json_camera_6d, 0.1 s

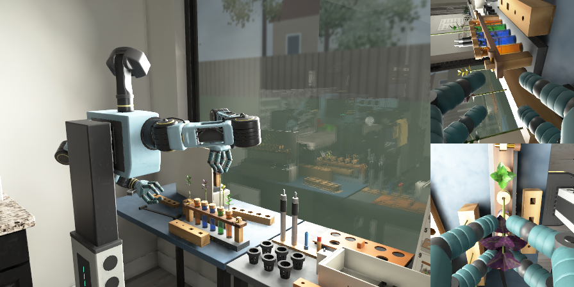R 21 108 1436, 2 98 18, -71 14 -69, 6, tips 19 -11 130, 19 11 130, -19 10 130, -19 -10 130. L -277 255 1670, 87 31 -40, -16 92 36, 30, tips 19 23 131, 19 -23 131, -19 -23 131, -19 23 131. Base. Camera 673, -2 -98 -18
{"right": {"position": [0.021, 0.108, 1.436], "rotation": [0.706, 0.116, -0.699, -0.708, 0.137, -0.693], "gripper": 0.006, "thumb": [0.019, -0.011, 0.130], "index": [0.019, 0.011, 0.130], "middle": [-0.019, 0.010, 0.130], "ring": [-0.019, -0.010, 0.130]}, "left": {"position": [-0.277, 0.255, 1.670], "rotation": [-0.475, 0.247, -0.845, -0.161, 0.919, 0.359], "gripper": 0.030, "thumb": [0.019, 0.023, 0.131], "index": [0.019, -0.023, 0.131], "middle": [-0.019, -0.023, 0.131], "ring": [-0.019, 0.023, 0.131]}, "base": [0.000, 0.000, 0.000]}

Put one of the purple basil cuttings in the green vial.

{"right": {"position": [0.020, 0.115, 1.436], "rotation": [0.706, 0.108, -0.700, -0.708, 0.143, -0.692], "gripper": 0.000, "thumb": [0.019, -0.005, 0.128], "index": [0.019, 0.002, 0.126], "middle": [-0.019, -0.001, 0.125], "ring": [-0.019, 0.001, 0.125]}, "left": {"position": [-0.276, 0.255, 1.670], "rotation": [-0.475, 0.247, -0.845, -0.161, 0.919, 0.360], "gripper": 0.030, "thumb": [0.019, 0.023, 0.131], "index": [0.019, -0.023, 0.131], "middle": [-0.019, -0.024, 0.131], "ring": [-0.019, 0.023, 0.131]}, "base": [0.000, 0.000, 0.000]}
